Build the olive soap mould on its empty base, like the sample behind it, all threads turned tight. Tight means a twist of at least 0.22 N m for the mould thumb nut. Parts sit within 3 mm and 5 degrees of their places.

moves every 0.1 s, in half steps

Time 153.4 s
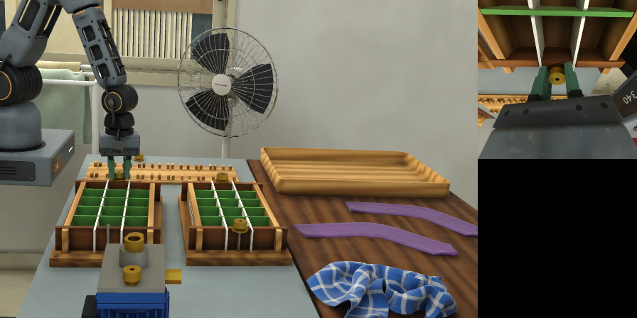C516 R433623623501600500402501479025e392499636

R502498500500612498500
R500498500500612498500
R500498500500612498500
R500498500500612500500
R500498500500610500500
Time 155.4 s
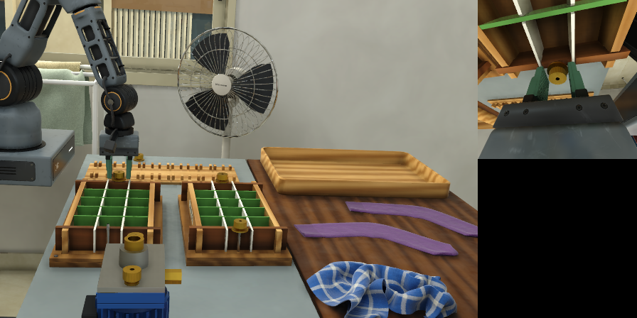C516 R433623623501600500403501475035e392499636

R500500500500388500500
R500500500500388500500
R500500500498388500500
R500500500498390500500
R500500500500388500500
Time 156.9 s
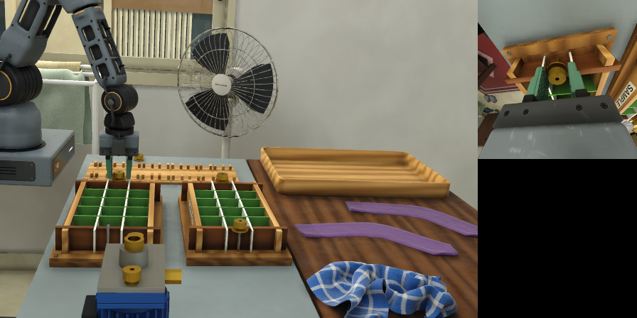C516 R433623623501600500599499514035e392499636

R500500500498390500500
R500500500498392500485
R500500500500414500500
R500500500500438500500
R500500500500466500500
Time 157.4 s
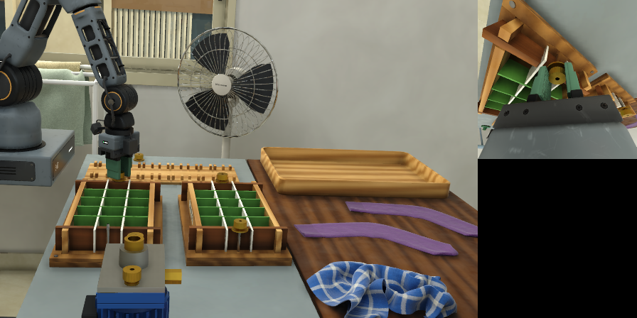C516 R433623623501600500555500584026e392499636

hold
hold
R500500500500500500492
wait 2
R500500500500524500500
R500500500500550500500
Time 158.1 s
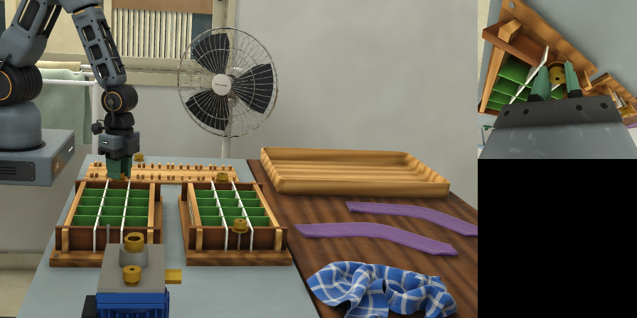C516 R433623623501600500556500583026e392499636

R500500500500578500500
R500500500500598500500
R500500500500608500500
R502500500500612500504
R502500500500610500500
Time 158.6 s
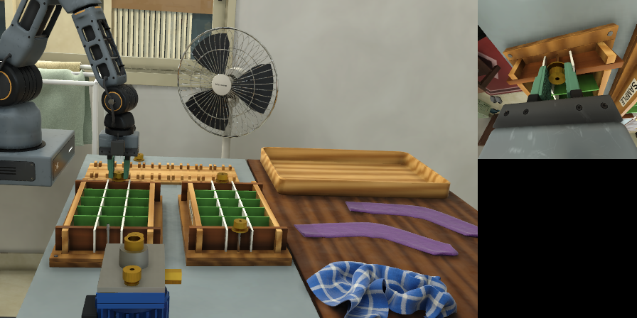C516 R433623623501600500600499508025e392499636

R502500500500610498500
R502500500500610498500
R502500500500610498500
R502500500500612498500
R502500500500612498500
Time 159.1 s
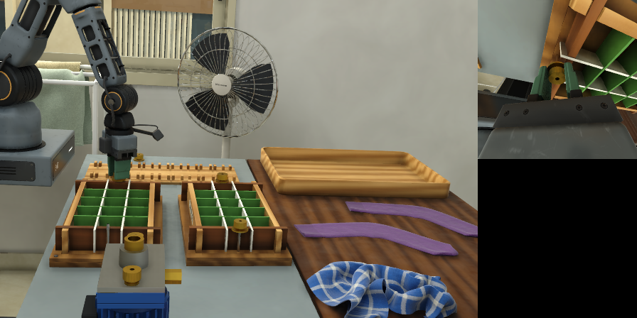C516 R433623623501600500549499413025e392499636

R502500500500612500500
R502500500500612500500
R502500500500612498500
R502500500500610498500
R502500500500610498500
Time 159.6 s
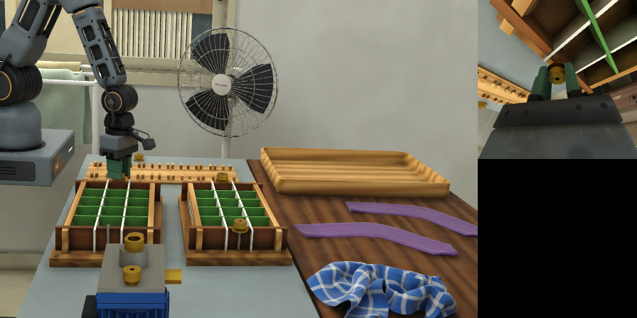C516 R433623623501600500450500414025e392499636

R502500500500610500500
R502500500500610498500
R502500500500610498500
R500498500502612498500
R500498500502612498500
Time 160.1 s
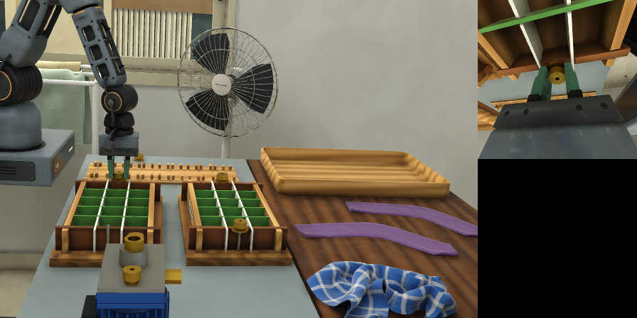C516 R433623623501600500400501499025e392499636

R500498500500612500500
R502498500500612500500
R502498500500612500500
R502498500500612500500
R500498500500610500500
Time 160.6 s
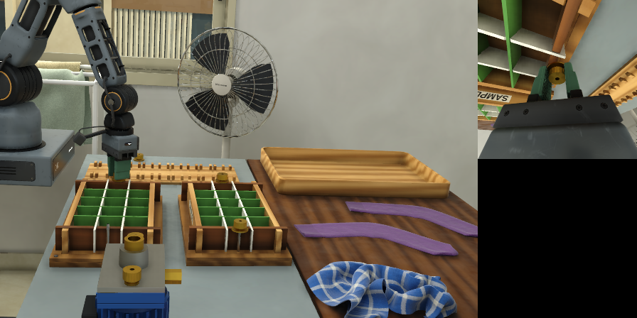C516 R433623623501600500441501581025e392499636

R500498500500606500510
R500498500500588500500
R500498500500560500500
R500498500500512500500
R500500500500466500500
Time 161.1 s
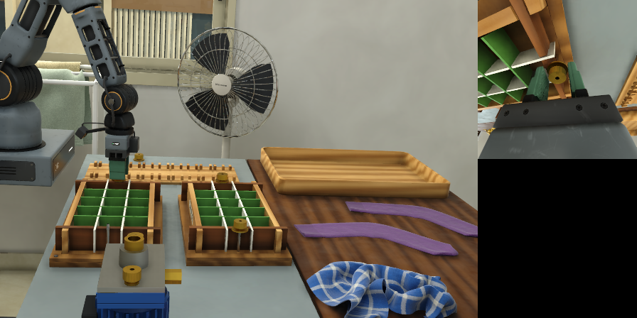C516 R433623623501600500496500600035e392499636

R500500500500428500500
R500500500500404500500
R500500500500396500500
R500500500500394500500
R500500500500394500500
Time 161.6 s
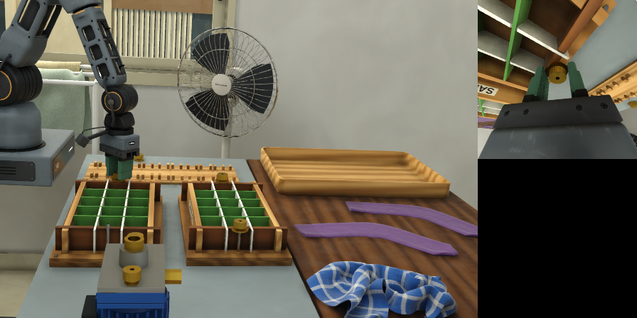C516 R433623623501600500419501558035e392499636

R500500500500396500500
R500500500500396500500
R500500500500394500500
R500500500500394500500
R500500500500394500500
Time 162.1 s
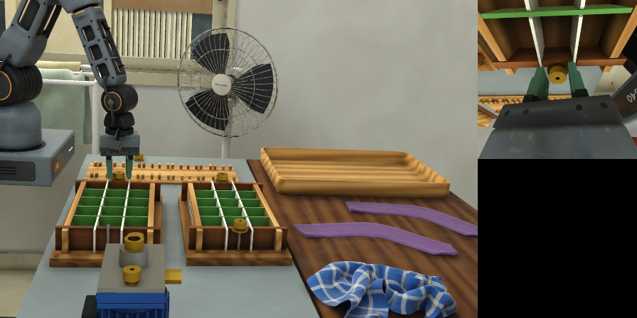C516 R433623623501600500404501473035e392499636

R500500500500394500500
R500500500500394500500
R500500500498394500500
R500500500498396500500
R500500500500394500500
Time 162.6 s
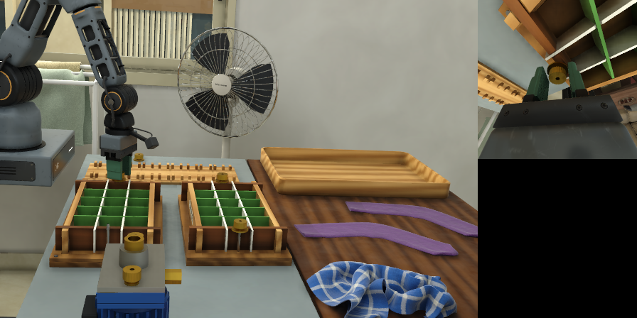C516 R433623623501600500479500402035e392499636

R500500500500394500500
R500500500500394500500
R500500500500394500500
R500500500500396500500
R500500500498394500500
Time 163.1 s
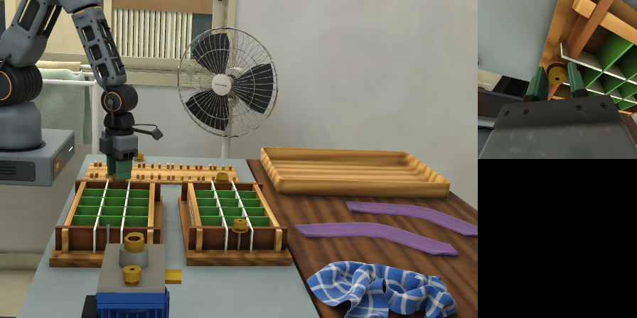C516 R433623623501600500570499429035e392499636

R500500500498394500500
R500500500500394500500
R500500500500394500500
R500500500500398500485
R500500500500416500500
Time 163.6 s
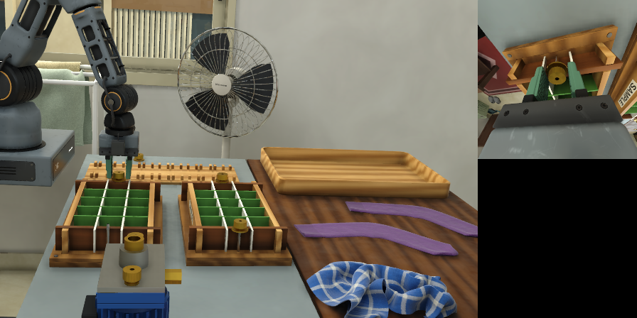C516 R433623623501600500599499517035e392499636

R500500500500440500500
R500500500500468500500
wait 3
R502498500500500500490
hold
hold
R502498500500520500500
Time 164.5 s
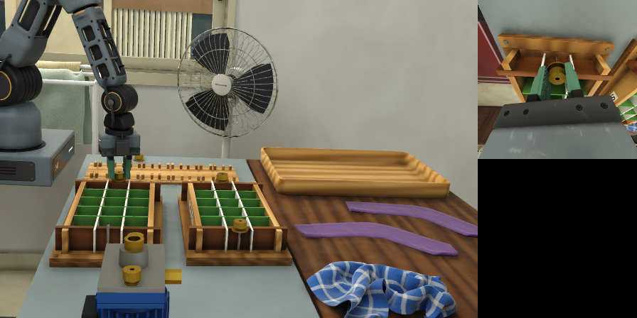C516 R433623623501600500593499537027e392499636

R502498500500544500500
R502498500500568500500
R500498500500588500500
R500498500500596500500
R500498500500598500500
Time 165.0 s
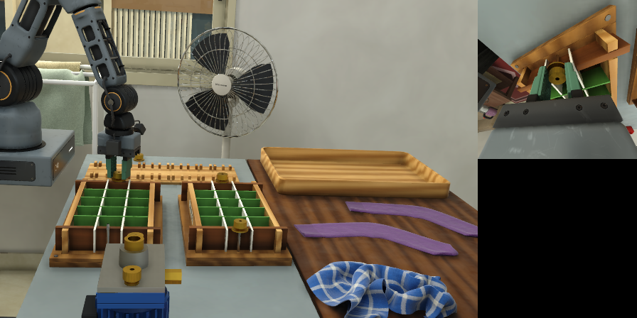C516 R433623623501600500598499481027e392499636

R500498500500598500500
R500498500500596500500
R500498500500598500500
R500498500500598500500
R500498500500598500500
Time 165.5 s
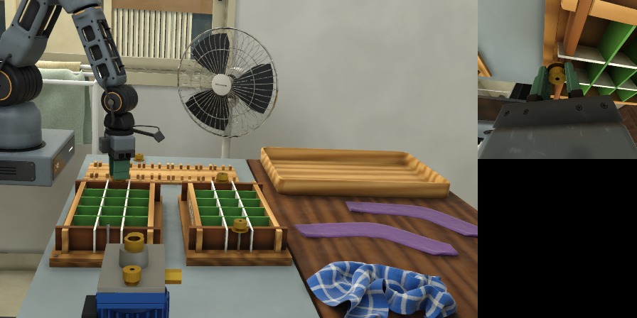C516 R433623623501600500537500407027e392499636

R500498500500594500500
R500498500500578500500
R500498500500558500500
R500498500500548500500
R500498500500548500500
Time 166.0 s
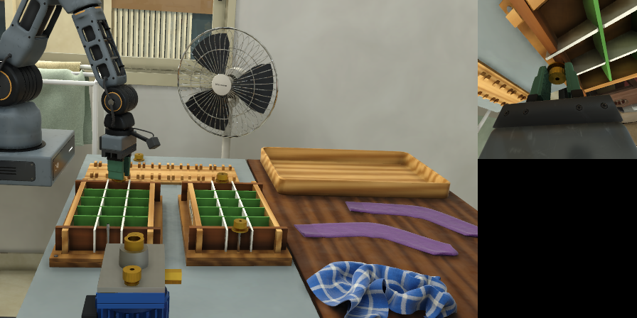C516 R433623623501600500475500403027e392499636

R500498500500548500500
R500498500500546500500
R500498500500546500500
R500498500500546500500
R500498500500546500500
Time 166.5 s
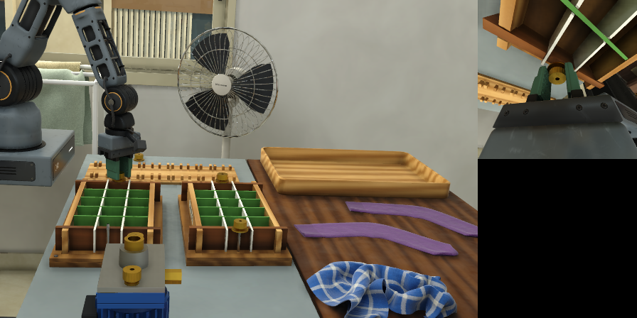C516 R433623623501600500436500423027e392499636

R500498500500546500500
R500498500500546500500
R500498500500546500500
R500498500500546498500
R500498502500546500500
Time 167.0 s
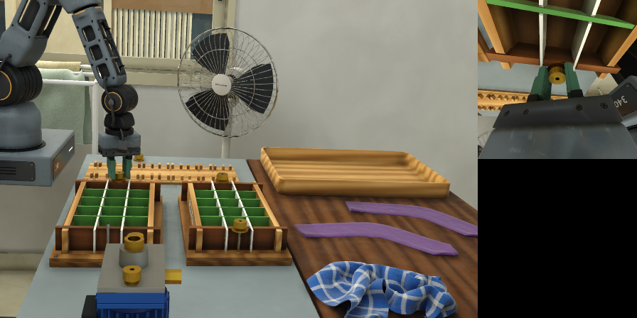C516 R433623623501600500408501461026e392499636

R500498502502546500500
R500498502502546500500
R500498502500548500500
R500500500500494500500
hold
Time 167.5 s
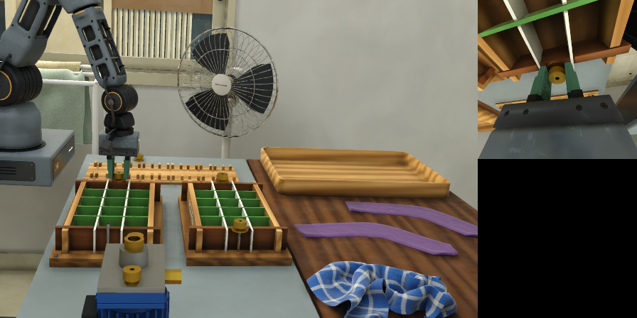C516 R433623623501600500400501494026e392499636

hold
hold
hold
R500500500500510500500
R500500500500520500500
R500500500500526500500
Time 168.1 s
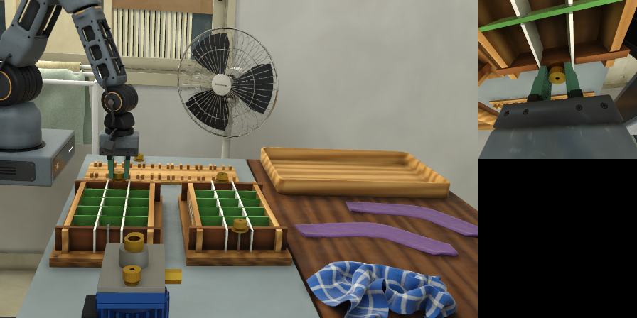C516 R433623623501600500401501489026e392499636

R500500500500526500500
R500500500500518500500
hold
hold
R500500500500502500513
hold
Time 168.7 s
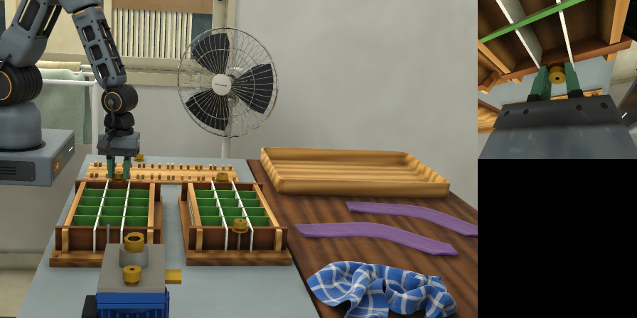C516 R433623623501600500400501501026e392499636

hold
hold
hold
hold
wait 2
R500488500
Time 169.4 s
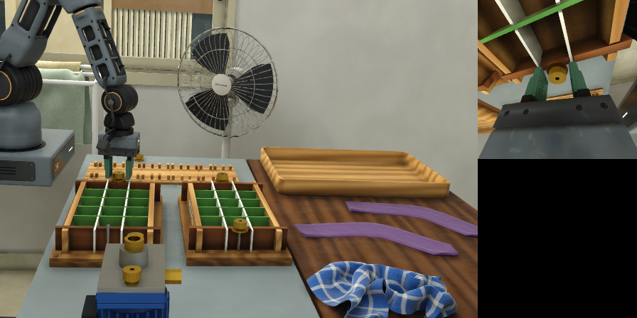C516 R433623623501600500400501502039e392499636

R499476504500498500500
R499464520500492500500
R499458538500484500500
R498468558500474500500
R498486572500468500500
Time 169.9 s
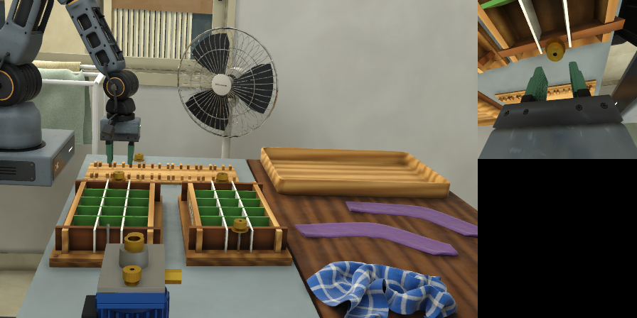C516 R433614631501600500401501490039e384495641

R498496581500464500500
R496500582500462500500
R496500582502462500500
R498502583502462500500
R500502583500462500500
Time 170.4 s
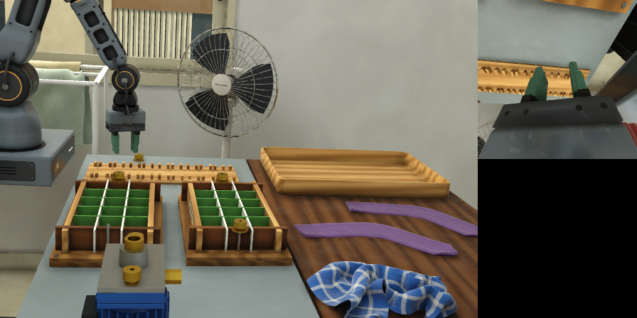C516 R432614653501600500410501457039e382495648

R500500585500462500500
R498500583502462500500
R496500582502462500500
R498500583502464500500
R498502585500462500510
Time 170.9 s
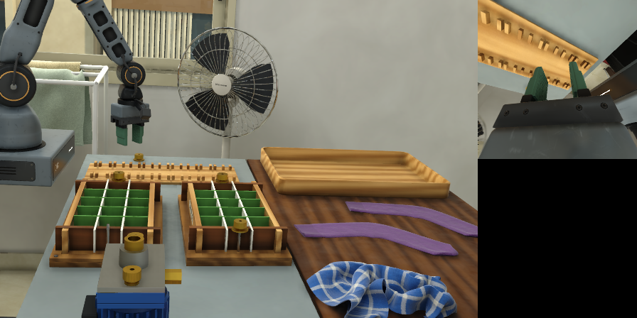C516 R431614675501600500430501428039e384496656

R498502585500462500500
R498500585502462500500
R498500583502462500500
R498502583500462500500
R498502585500462502500
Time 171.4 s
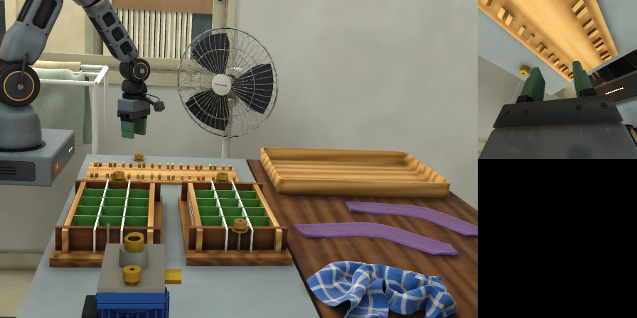C516 R431614698501600500460500408049e386499666

R498500585502464502500
R498500583502464500500
R498500581502462500500
R498506581500464500500
R497514574500468500500
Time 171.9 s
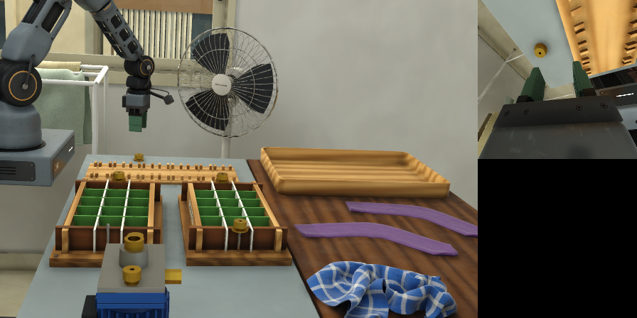C516 R430614721500600500494500400049e389504677

R498536558502474500500
R500558540502482500500
R501564520500490500500
R499558506
R500542498
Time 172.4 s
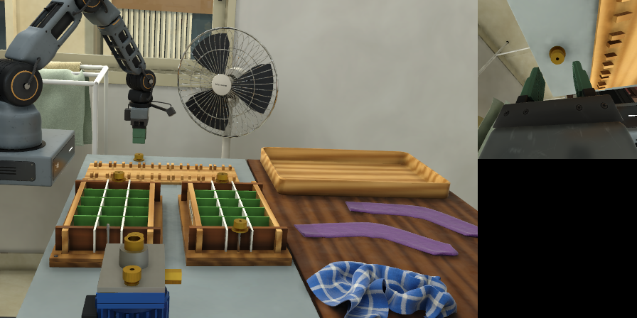C516 R430628730500600500509500400049e394513688

R500524498
R500510500
hold
hold
hold
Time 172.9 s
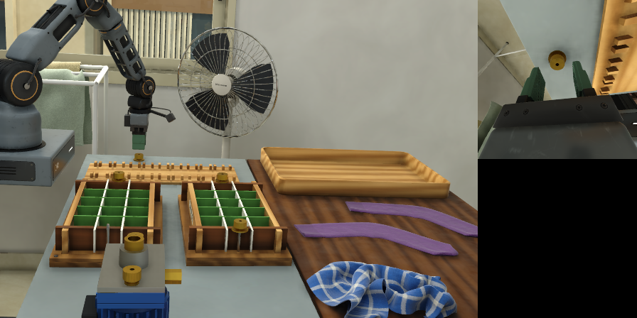C516 R430631730500600500509500400049e396515689

R500510500
R502520500
R502534500502500500500
R500540498502500500471
R500534500
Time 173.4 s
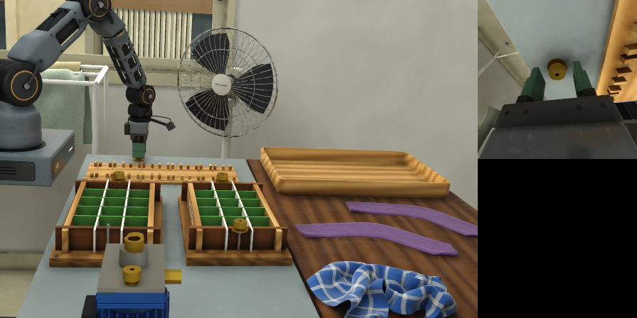C516 R430639730500600501508501400049e398519692

R500522500
R500510500
hold
hold
hold
